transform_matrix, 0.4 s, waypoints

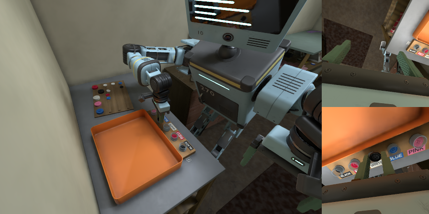R 411 -93 101, -1 -1 -100, -30 -95 1, 27. L 461 363 298, 0 1 -100, 0 -100 -1, 110. Base. Camera 748 319 628, -48 -59 -65, -78 62 3
right matrix: 0.955 -0.298 -0.013 0.411 -0.298 -0.955 -0.007 -0.093 -0.010 0.011 -1.000 0.101; gripper: 0.027
left matrix: 1.000 0.001 -0.001 0.461 0.001 -1.000 0.006 0.363 -0.001 -0.006 -1.000 0.298; gripper: 0.110
base: 0.000 0.000 0.000

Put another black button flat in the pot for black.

right matrix: 0.952 -0.296 -0.078 0.405 -0.296 -0.955 0.021 0.029 -0.080 0.003 -0.997 0.093; gripper: 0.022
left matrix: 1.000 0.001 0.001 0.461 0.001 -1.000 0.006 0.363 0.001 -0.006 -1.000 0.299
